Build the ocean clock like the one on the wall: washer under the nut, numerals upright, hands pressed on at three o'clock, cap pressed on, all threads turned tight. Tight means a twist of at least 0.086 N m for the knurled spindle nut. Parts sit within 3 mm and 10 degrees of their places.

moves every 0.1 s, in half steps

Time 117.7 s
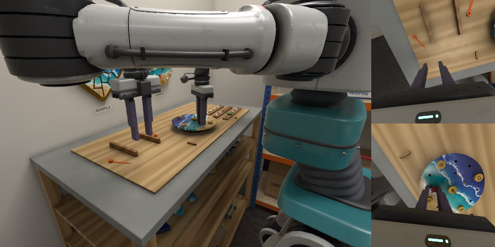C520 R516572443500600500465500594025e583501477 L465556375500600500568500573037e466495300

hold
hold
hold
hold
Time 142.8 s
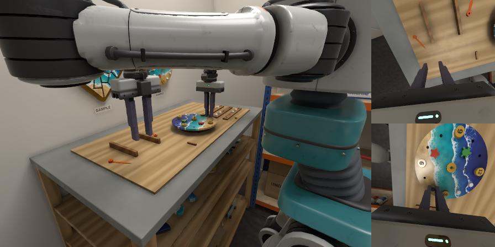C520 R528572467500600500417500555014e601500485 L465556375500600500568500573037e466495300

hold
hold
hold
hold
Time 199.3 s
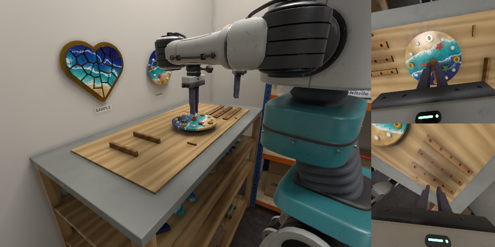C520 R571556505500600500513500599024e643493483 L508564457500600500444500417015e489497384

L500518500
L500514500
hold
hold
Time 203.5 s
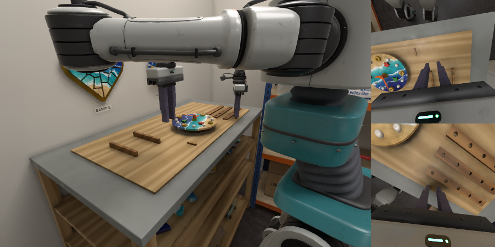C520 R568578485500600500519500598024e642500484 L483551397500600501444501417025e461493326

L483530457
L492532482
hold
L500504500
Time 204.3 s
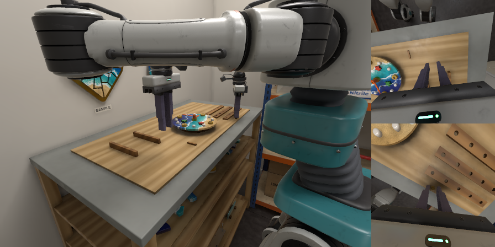C520 R568580485500600500519500598024e642500484 L481556391500600500444500417025e461495319

R500518500
R498506501 L500500500
hold
hold
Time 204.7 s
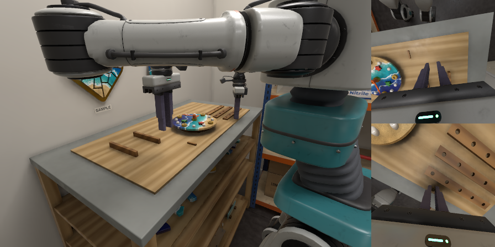C520 R568581485500600499519501598012e642501483 L481556391500600500444500417025e461495319

hold
R500496500
R500482500
R497464499
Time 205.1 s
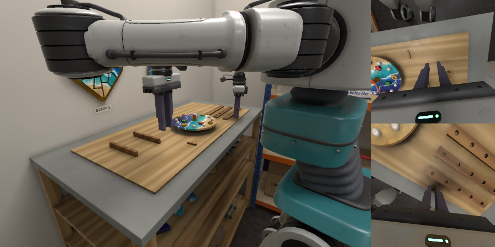C520 R568578485500600500519501598012e642501483 L481556391500600500444500417025e461495319

R481446490
R459440479
R431452467e431478511
R415470458
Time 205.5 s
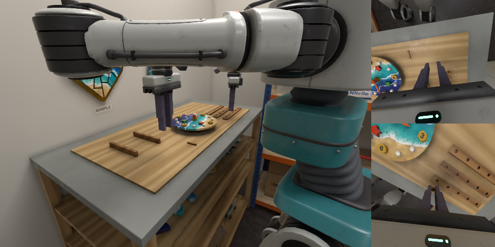C520 R559568481500600499519501598012e634497485 L481556391500600500444500417025e461495319

R407478456
R404480455
R406480454
R406478454
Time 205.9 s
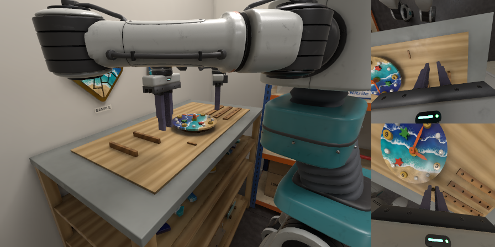C520 R536563470500600499519501598012e612495484 L481556391500600500444500417025e461495319

R404478455
R406478454
R407480456
R412488457
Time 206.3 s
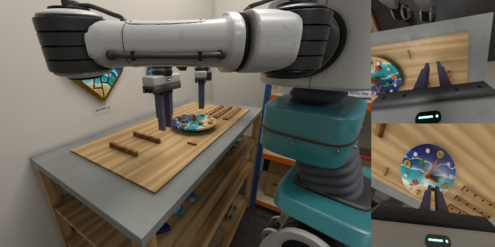C520 R515559461500600499519501598012e591493478 L481556391500600500444500417025e461495319

R437510469
R463530484
R486528496
R497512499
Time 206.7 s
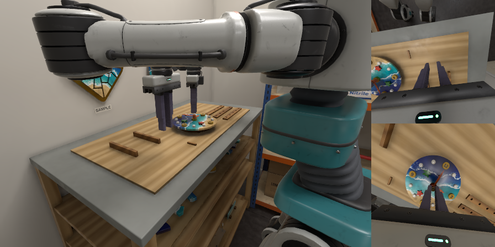C520 R508563457500600499519501598012e582495472 L481556391500600500444500417025e461495319

hold
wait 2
R501502502
R503506501
R502508499
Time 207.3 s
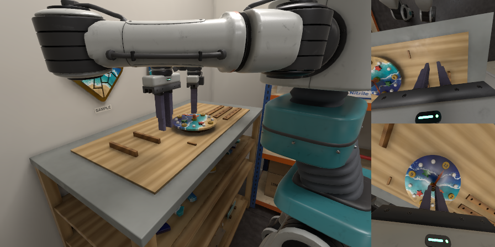C520 R508563457500600500519501598012e582495473 L481556391500600500444500417025e461495319

R502510499
hold
R500506500
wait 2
R500502500
R500498500
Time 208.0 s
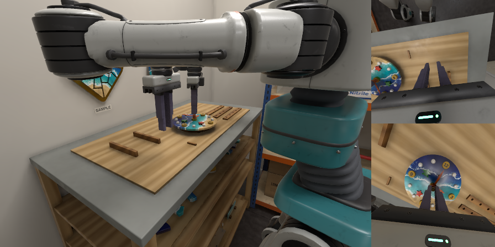C520 R509564457499600500519501598012e583496473 L481556391500600500444500417025e461495319

R500496500
R499498498
R501504497
R500508500
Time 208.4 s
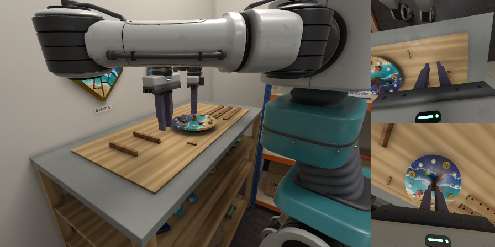C520 R509564457500600500519501598012e583496473 L481556391500600500444500417025e461495319

R500506500
R500502500
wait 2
R500506500
R500510500
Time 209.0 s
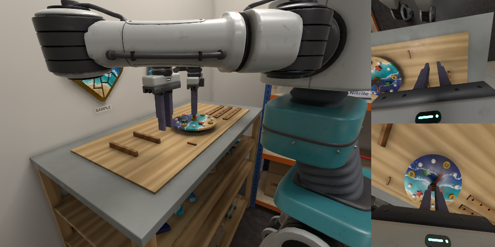C520 R509565457500600500519501598012e583496473 L481556391500600500444500417025e461495319

R500516500
R500520500
hold
hold
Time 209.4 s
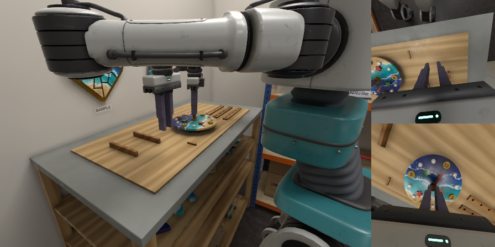C520 R509565457499600500519500598012e583496473 L481556391500600500444500417025e461495319

R500512500
R502506499
R502500499
R500498500
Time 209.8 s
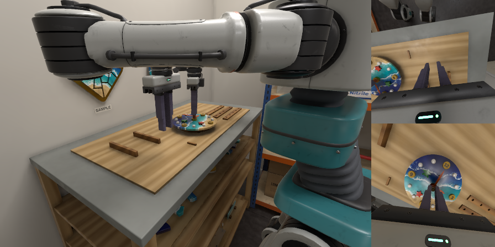C520 R508565457499600500519500598012e583496473 L481556391500600500444500417025e461495319

R500496500
hold
hold
hold
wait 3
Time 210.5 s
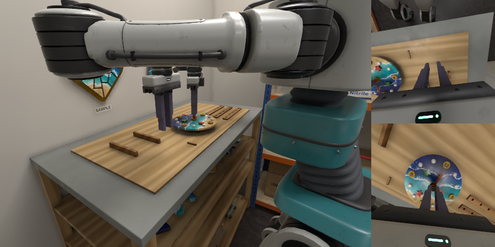C520 R509564457500600500519501598012e583496473 L481556391500600500444500417025e461495319

R500504500500502500510
hold
hold
hold
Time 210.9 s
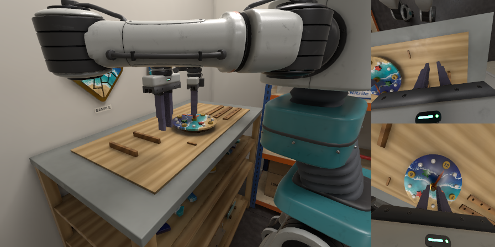C520 R509565457500600500520501598022e583496473 L481556391500600500444500417025e461495319

R500498500
R500486500
R500476500500498500478
R500482500
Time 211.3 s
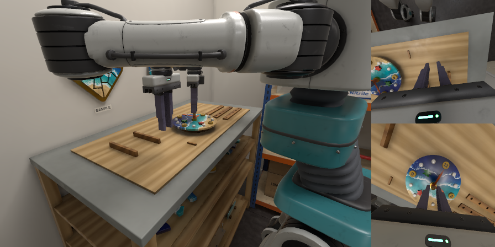C520 R509562457499600499519501598022e583495473 L481556391500600500444500417025e461495319

hold
hold
hold
hold
hold
